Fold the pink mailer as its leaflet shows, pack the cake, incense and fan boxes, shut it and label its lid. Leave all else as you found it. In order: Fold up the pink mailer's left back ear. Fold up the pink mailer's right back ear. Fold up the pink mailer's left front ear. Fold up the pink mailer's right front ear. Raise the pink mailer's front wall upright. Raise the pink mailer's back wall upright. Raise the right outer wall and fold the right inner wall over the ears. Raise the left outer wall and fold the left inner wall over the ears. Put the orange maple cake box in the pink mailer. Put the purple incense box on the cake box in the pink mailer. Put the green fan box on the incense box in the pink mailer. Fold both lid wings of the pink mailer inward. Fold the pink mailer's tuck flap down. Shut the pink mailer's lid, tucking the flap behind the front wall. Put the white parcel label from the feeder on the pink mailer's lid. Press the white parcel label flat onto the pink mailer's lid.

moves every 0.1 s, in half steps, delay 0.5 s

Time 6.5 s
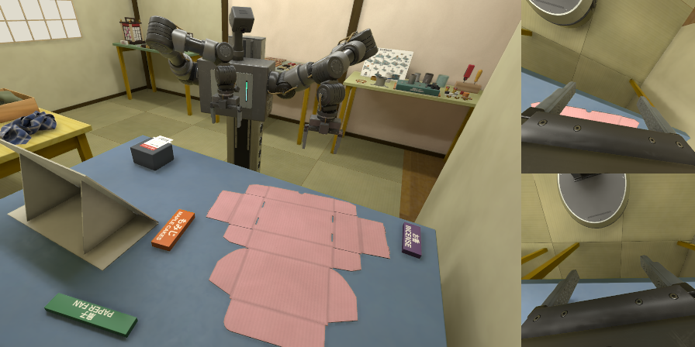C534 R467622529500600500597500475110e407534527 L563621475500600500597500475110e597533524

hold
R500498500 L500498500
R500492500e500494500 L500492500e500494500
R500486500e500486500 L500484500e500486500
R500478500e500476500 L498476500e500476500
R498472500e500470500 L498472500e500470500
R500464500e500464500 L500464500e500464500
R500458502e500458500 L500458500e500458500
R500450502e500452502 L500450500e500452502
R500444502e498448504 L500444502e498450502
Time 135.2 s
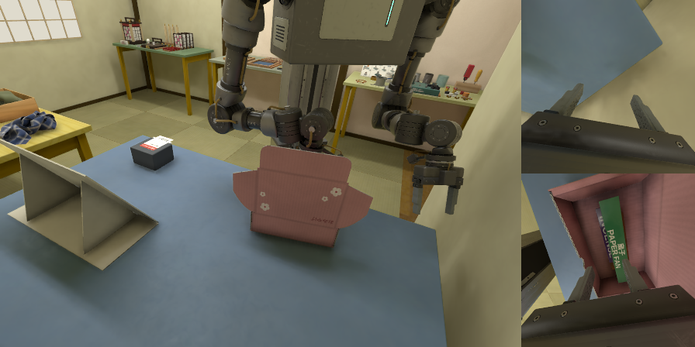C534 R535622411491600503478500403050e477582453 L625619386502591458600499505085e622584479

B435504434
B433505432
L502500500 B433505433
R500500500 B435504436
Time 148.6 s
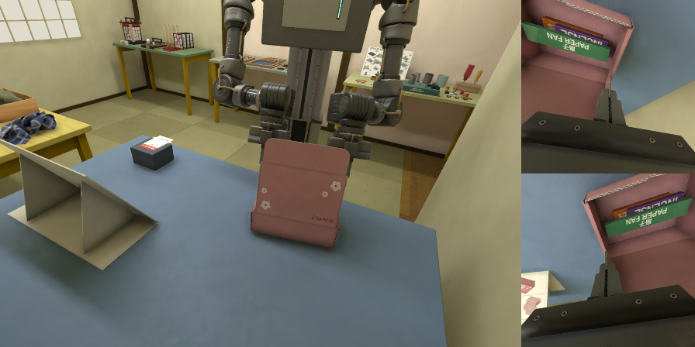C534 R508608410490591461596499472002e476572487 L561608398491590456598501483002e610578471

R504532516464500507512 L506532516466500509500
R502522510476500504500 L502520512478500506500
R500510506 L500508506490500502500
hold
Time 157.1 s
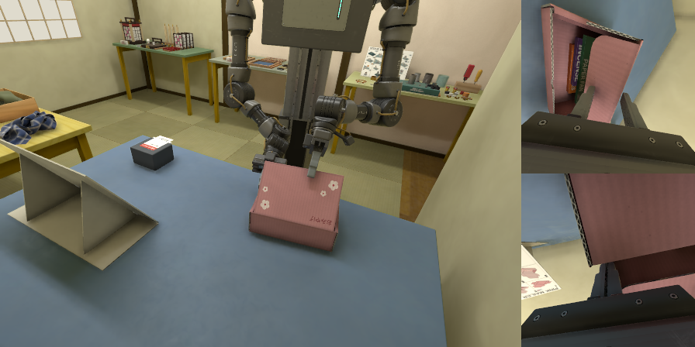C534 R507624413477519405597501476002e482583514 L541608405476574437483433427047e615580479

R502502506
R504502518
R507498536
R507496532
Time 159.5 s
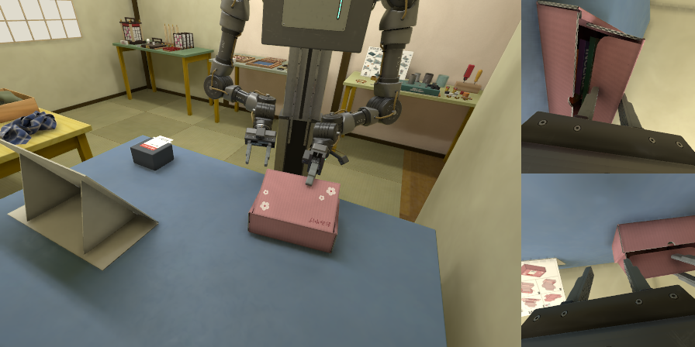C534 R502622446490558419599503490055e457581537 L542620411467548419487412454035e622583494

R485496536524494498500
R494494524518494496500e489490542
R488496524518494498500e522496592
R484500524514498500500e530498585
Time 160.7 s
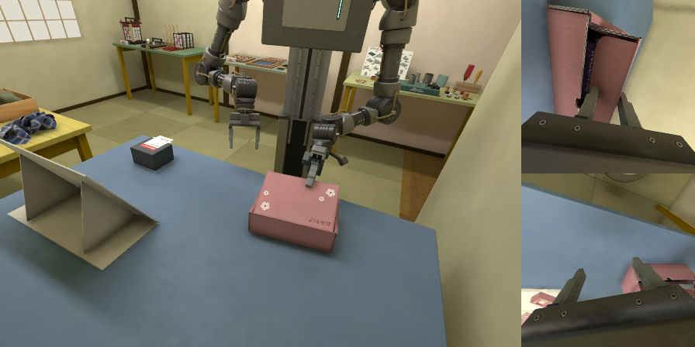C534 R490620469502591458600500505085e445574554 L542622412468550419486413452035e622583495

hold
hold
L502502502516502496500
Re506502502 L502502504530504491506
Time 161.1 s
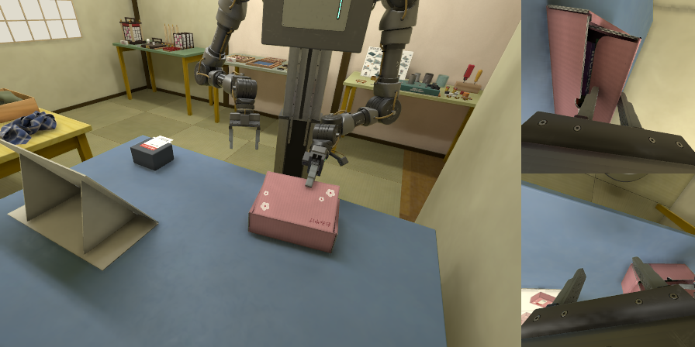C534 R490620469502591458600500505085e445574554 L542622412468550419486413452035e622583495

L504502506540504489500
L502504508540502489515
L504504510540500489500
L502506512536500489505
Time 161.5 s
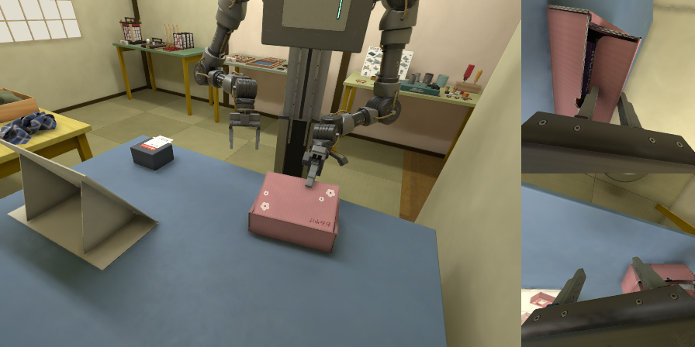C534 R491620469502591458600500505085e445573554 L542622412468550419486413452035e622583495

L504510514524500492500
L502516512512500496500
L504526516
R502500500 L506536520
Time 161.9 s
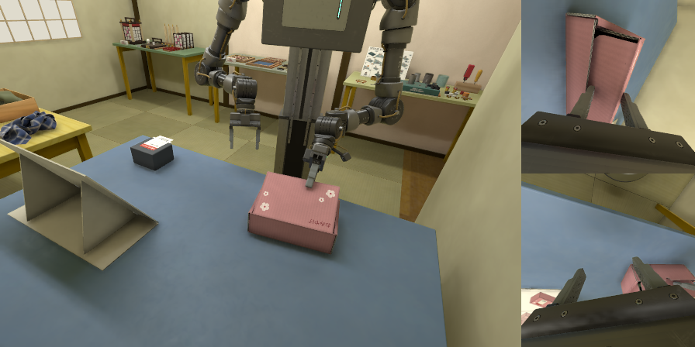C534 R491620469502591458600500505085e445574554 L543623413470569434480428434050e622583491

L506540520
L504536516
L502530510
L502524506
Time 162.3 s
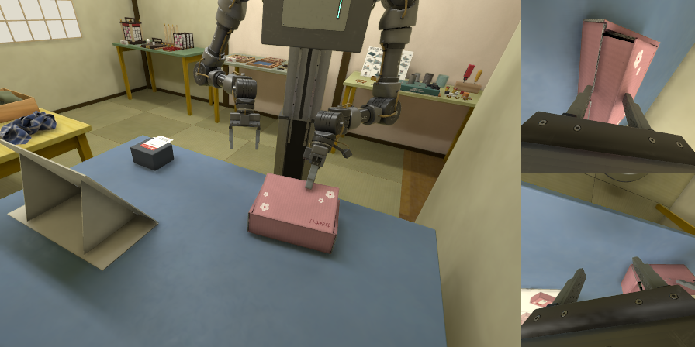C534 R491620469502591458600500505085e445574553 L544624415475581446476441423055e620583490

L502518500
Re508502510 L500514500
L500510500
L500510500500500500500
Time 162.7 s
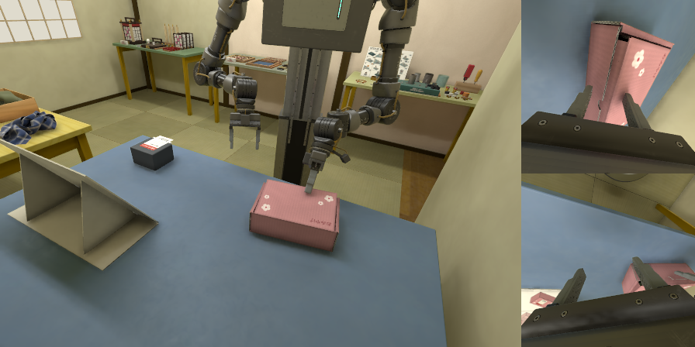C534 R491620469502591458600500504085e444574553 L545631419475581447477441422055e620583493

L500506500
L502504500
L502500500
L500498500
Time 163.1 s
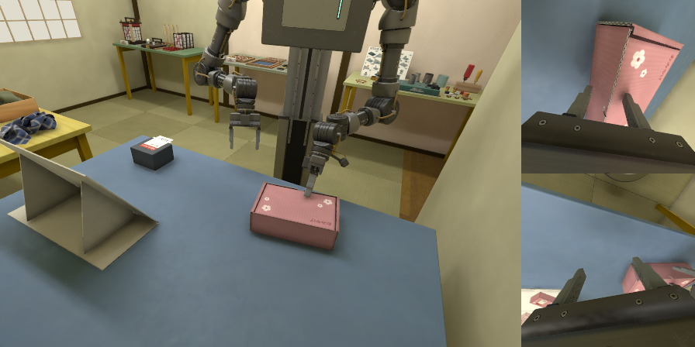C534 R491620469502591458600500505085e445574553 L545635419474581447477441423055e620583494

L500494500
L500490500
L500480498
L500476498
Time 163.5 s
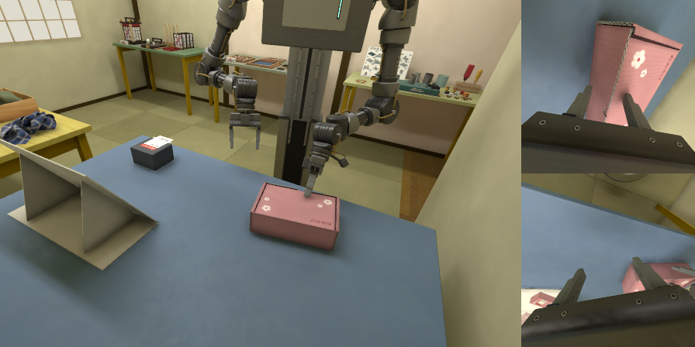C534 R491621469502591458600500505085e445574553 L545635419474580446477440423055e620583494

L500482500
L500492500
hold
hold
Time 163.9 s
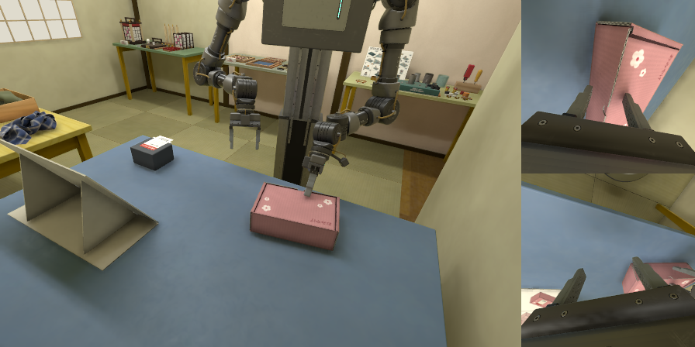C534 R491620469502591458600500505085e444574553 L545634419474581447477441423055e621583494

hold
hold
L502510508500496500500
L504520516500494500500
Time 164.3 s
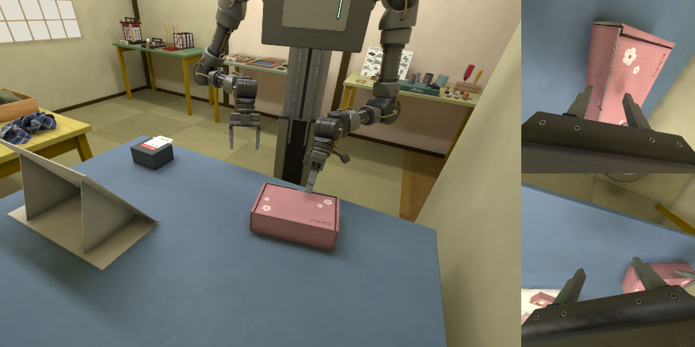C534 R491620469502591458600500505085e444573553 L545631419474581447476441423055e621583493

L502526514
L502522506500498500500
L500516500
L500510500
L500506500
L500504500
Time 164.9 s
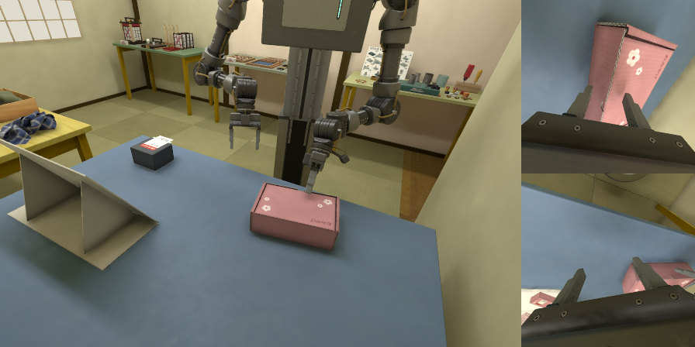C534 R491621469502591458600500505085e444573553 L545633421475581446478441422055e621583494

L500502500
hold
hold
L500500500
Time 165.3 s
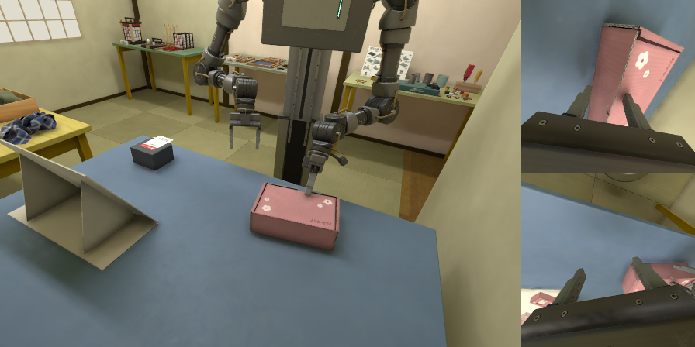C534 R491620469502591458600500505085e444573553 L545635421476580445479441422055e621583495

hold
hold
hold
L500500500
Re508502512 L500498500
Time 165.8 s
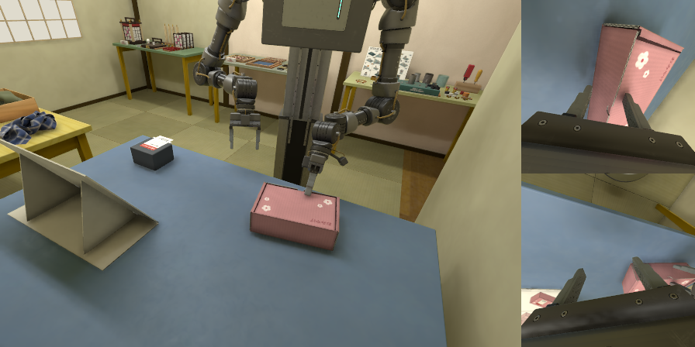C534 R491620469502591458600500505085e444573553 L545635421476580446479441422055e621583495

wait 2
L500498500
L500496500
L500492500
L500484498
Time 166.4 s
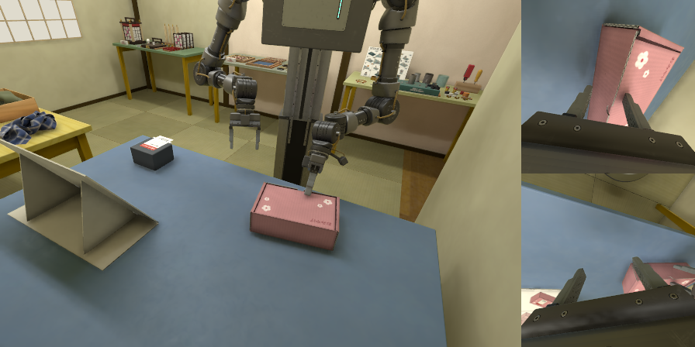C534 R491621469502591458600500505085e445573553 L545635421476581446479441422055e621583495

L500476498
L500482500
L500492500
hold
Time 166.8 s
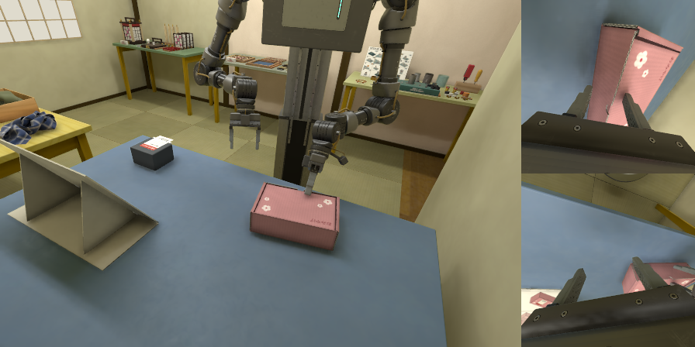C534 R491620469502591458600500505085e445574553 L545634421476581446479441422055e621583494

hold
hold
L514460516
L527424529e536494485
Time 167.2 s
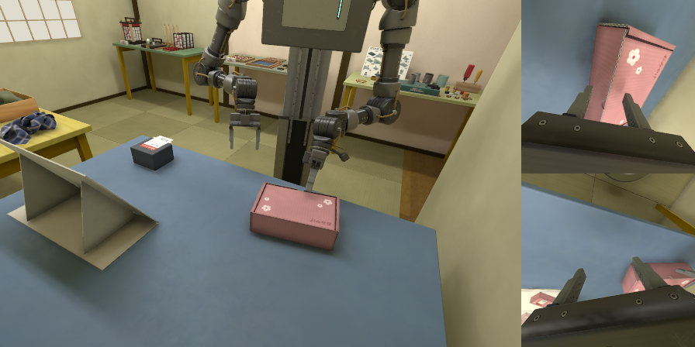C534 R491620469502591458600500505085e444573553 L545631421476581446479441422055e621583493

Re508502510 L525434528
hold
hold
hold
hold
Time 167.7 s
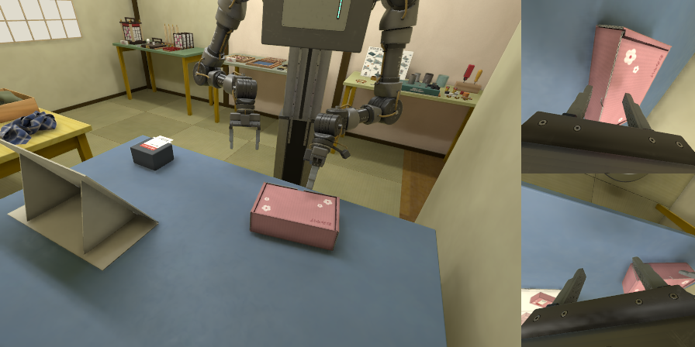C534 R491621469502591458600500505085e444573553 L547626423476581446479441422055e622583493

hold
R484498478496494506495e535508531
R463498461492488512500e561514545
R447500453490484516489e557514535
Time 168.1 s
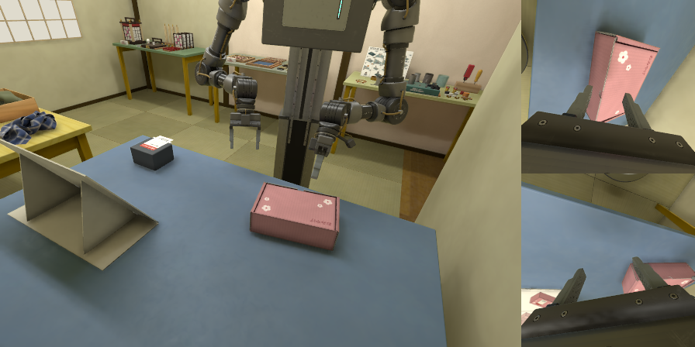C534 R491620469502591458600500505085e446574554 L549620425476581446479441422055e626582491

R437500445486480518500e514506504
R421500436484476520495
R407500448482472524500
R399500474482472524495
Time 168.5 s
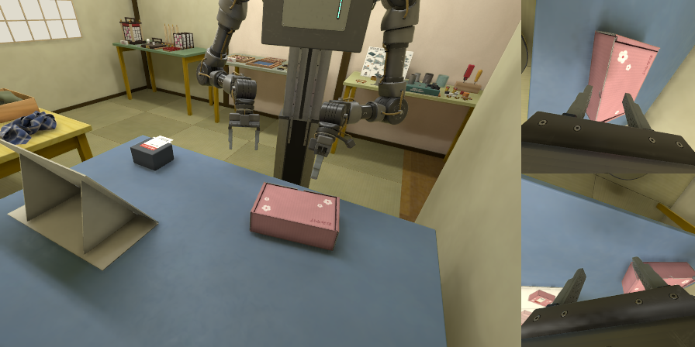C534 R489620466501590456600502507085e447574555 L549620425476581446479441422055e626582491

R400500510482472524500
R407500540482472524495
R417498562480472524500
R419498570481472526494
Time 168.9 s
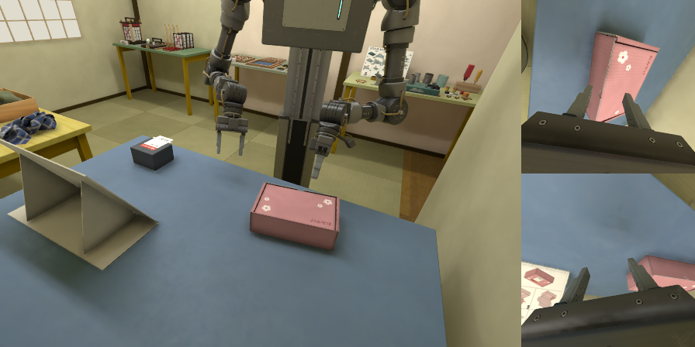C534 R475620455496585448597517520069e452576558 L549620425476581446479441422055e626582491

R423500571483474526500
R423502571483474526497
R423500573480474524500
R425500573480472524500
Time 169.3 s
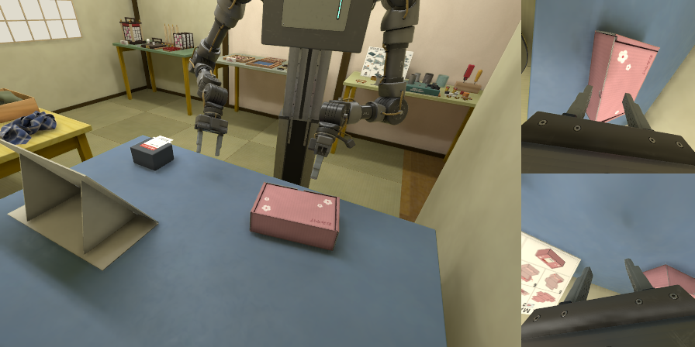C534 R456621458494578437587535535059e437566563 L549620425476581446479441422055e626582491

R425500573482472524500
R425500573482474524500
R425500571480474524500
R427500571480474524500
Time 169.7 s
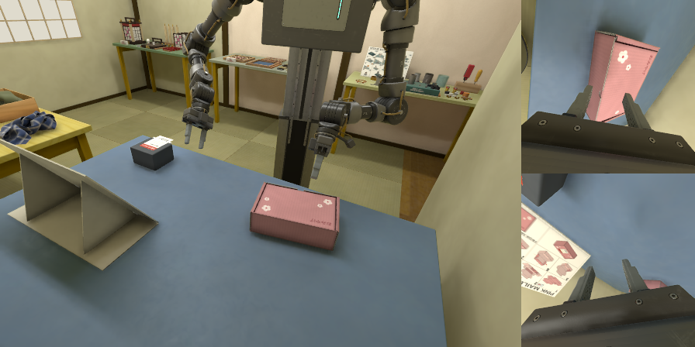C534 R441621473494568427571554545050e428551579 L549620425476581446479441422055e626582491

R427500573483472526500
R427500573482474524500
R425500573484478520500
R427502573488484516500
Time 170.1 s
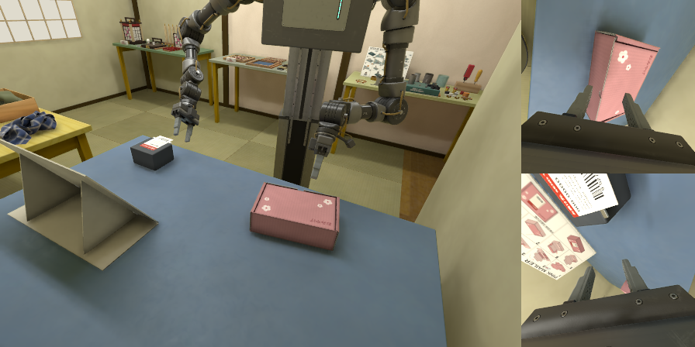C534 R426621487498558419552570549050e422536587 L549620425476581446479441422055e626582491

R451500551494490508500
R478500524
hold
hold
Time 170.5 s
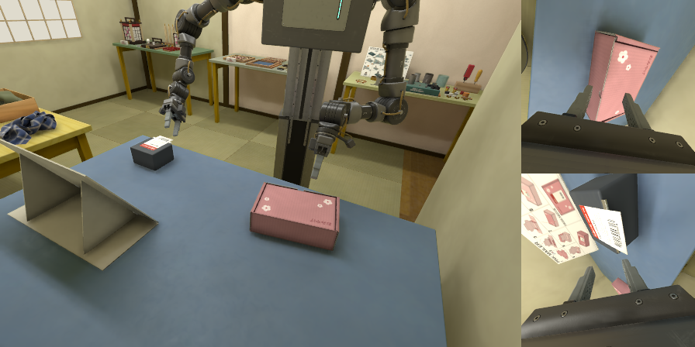C534 R411621502504548412530583547050e419529590 L549620425476581446479441422055e626582491

hold
hold
R498526490
R498546480
